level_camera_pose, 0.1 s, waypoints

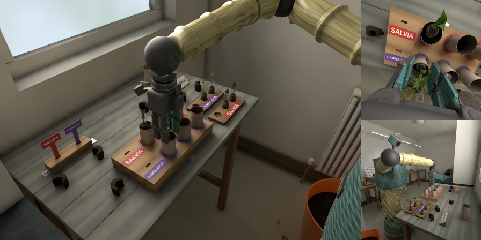R -42 476 546, 0 100 0, 58 0 81, 40. Camera 1451, 0 62 78, 100 0 0
R490619386500600500558500581040

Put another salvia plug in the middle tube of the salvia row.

R490615386500600500558500581040
